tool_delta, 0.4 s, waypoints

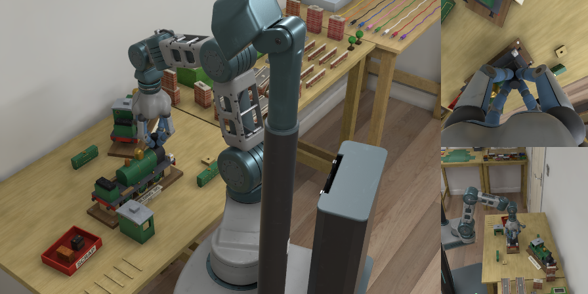R -188 982 1336, 0 100 0, 87 0 -49, 14, tips 0 -16 157, 17 0 158, 0 17 157, -16 0 158. Base. Camera 1121, 0 60 80, 100 1 0

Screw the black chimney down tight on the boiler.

R500500501500500425508t500496500i504500500m500504500r496500500 B500500500
